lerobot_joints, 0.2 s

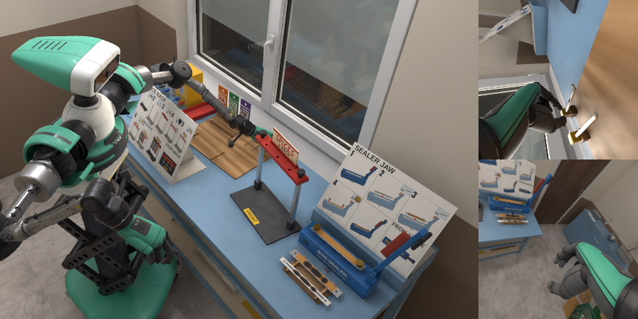R joints 107 90 -70 103 89 -86 12, 436 -452 461, 0 0 -100, 100 1 0, 38, tips 15 21 124, 23 73 126, 6 73 125, -10 40 66, -21 39 59. L joints 69 65 -104 69 -17 -14 58, 587 537 50, 41 62 -67, -84 55 -1, 5, tips 15 -32 125, 16 -61 126, 6 -43 74, -10 -40 66, -21 -39 59. Torso joints 296. Base. Camera 740 -1002 1317, -14 73 -66, 97 23 4
{"right_j1.pos": 107.3, "right_j2.pos": 89.9, "right_j3.pos": -70.2, "right_j4.pos": 103.0, "right_j5.pos": 89.2, "right_j6.pos": -85.7, "right_j7.pos": 12.3, "right_grip.pos": 39, "right_thumb_x.pos": 15.3, "right_thumb_y.pos": 20.6, "right_thumb_z.pos": 124.3, "right_index_x.pos": 23.3, "right_index_y.pos": 73.1, "right_index_z.pos": 125.6, "right_middle_x.pos": 6.4, "right_middle_y.pos": 73.1, "right_middle_z.pos": 125.4, "right_ring_x.pos": -9.8, "right_ring_y.pos": 40.0, "right_ring_z.pos": 66.1, "right_little_x.pos": -21.2, "right_little_y.pos": 39.1, "right_little_z.pos": 59.5, "left_j1.pos": 69.3, "left_j2.pos": 64.9, "left_j3.pos": -104.1, "left_j4.pos": 69.0, "left_j5.pos": -17.0, "left_j6.pos": -13.9, "left_j7.pos": 58.2, "left_grip.pos": 5, "left_thumb_x.pos": 15.0, "left_thumb_y.pos": -32.0, "left_thumb_z.pos": 124.9, "left_index_x.pos": 16.0, "left_index_y.pos": -60.6, "left_index_z.pos": 126.1, "left_middle_x.pos": 6.3, "left_middle_y.pos": -43.3, "left_middle_z.pos": 74.5, "left_ring_x.pos": -10.1, "left_ring_y.pos": -40.3, "left_ring_z.pos": 66.3, "left_little_x.pos": -21.0, "left_little_y.pos": -39.2, "left_little_z.pos": 59.5, "t1.pos": 296.0, "forward.pos": 0.0, "left.pos": 0.0, "turn_left.pos": 0.0}

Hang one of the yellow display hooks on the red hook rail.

{"right_j1.pos": 107.3, "right_j2.pos": 89.9, "right_j3.pos": -70.2, "right_j4.pos": 103.0, "right_j5.pos": 89.2, "right_j6.pos": -85.7, "right_j7.pos": 12.3, "right_grip.pos": 39, "right_thumb_x.pos": 15.1, "right_thumb_y.pos": 20.6, "right_thumb_z.pos": 124.4, "right_index_x.pos": 23.4, "right_index_y.pos": 73.2, "right_index_z.pos": 125.6, "right_middle_x.pos": 6.2, "right_middle_y.pos": 73.8, "right_middle_z.pos": 125.2, "right_ring_x.pos": -9.8, "right_ring_y.pos": 40.0, "right_ring_z.pos": 66.2, "right_little_x.pos": -20.6, "right_little_y.pos": 38.8, "right_little_z.pos": 58.7, "left_j1.pos": 66.5, "left_j2.pos": 63.9, "left_j3.pos": -101.3, "left_j4.pos": 66.8, "left_j5.pos": -20.2, "left_j6.pos": -13.0, "left_j7.pos": 60.4, "left_grip.pos": 0, "left_thumb_x.pos": 15.0, "left_thumb_y.pos": -34.0, "left_thumb_z.pos": 123.9, "left_index_x.pos": 16.0, "left_index_y.pos": -57.6, "left_index_z.pos": 125.1, "left_middle_x.pos": 6.2, "left_middle_y.pos": -43.4, "left_middle_z.pos": 74.9, "left_ring_x.pos": -10.2, "left_ring_y.pos": -40.8, "left_ring_z.pos": 66.1, "left_little_x.pos": -20.9, "left_little_y.pos": -39.1, "left_little_z.pos": 59.2, "t1.pos": 296.0, "forward.pos": 0.0, "left.pos": 0.0, "turn_left.pos": 0.0}
